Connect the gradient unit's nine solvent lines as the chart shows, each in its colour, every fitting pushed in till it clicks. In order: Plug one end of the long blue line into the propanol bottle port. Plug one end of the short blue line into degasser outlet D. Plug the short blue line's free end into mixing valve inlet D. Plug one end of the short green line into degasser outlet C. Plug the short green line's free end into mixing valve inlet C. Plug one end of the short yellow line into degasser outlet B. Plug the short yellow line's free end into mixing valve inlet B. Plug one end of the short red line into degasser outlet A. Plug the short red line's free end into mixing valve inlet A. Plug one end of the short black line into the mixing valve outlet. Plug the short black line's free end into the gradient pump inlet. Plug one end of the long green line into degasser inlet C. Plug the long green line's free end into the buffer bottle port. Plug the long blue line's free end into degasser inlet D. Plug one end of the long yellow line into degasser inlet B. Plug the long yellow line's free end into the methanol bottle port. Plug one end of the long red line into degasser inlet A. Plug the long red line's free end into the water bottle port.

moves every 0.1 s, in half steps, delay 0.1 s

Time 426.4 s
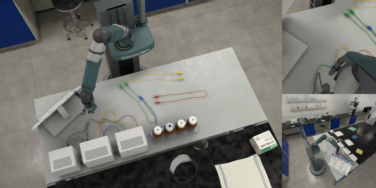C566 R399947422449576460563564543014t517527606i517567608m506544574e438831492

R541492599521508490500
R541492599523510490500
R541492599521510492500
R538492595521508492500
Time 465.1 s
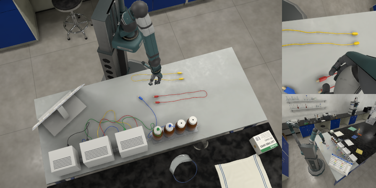C566 R516959473467574442565563543014t517527606i517567608m506543574e498824524

B545503536
B533502526
B520502516
R494498499
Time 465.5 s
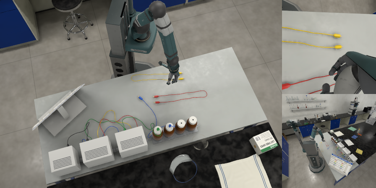C566 R540959474472574439561563549014t517527606i517567608m506543574e514824523

hold
hold
R501500502
hold
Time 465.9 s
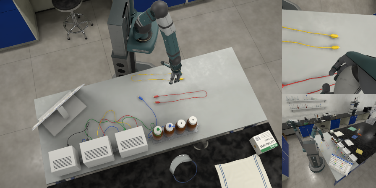C566 R542959475473574439560563549014t517527606i517567608m506543574e516824524

hold
R468500488512502511500 B500500500
R436500479527506521500
R420500473534508525500
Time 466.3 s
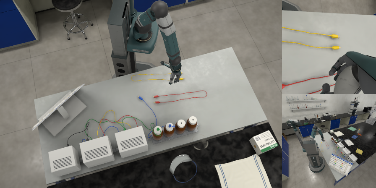C566 R539959474470575441559563551014t517527606i517567608m506543574e515824523

R419502471536508521500
R419504471538510520500
R419508471539510517500
R422510472541510513500
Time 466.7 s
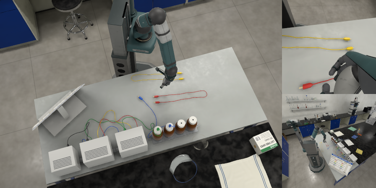C566 R520960469454582466552556564014t517527606i517567608m506543574e511830509

R423512473541510510500
R426514474542510507500
R428518474541510503500
R431522475540510501500
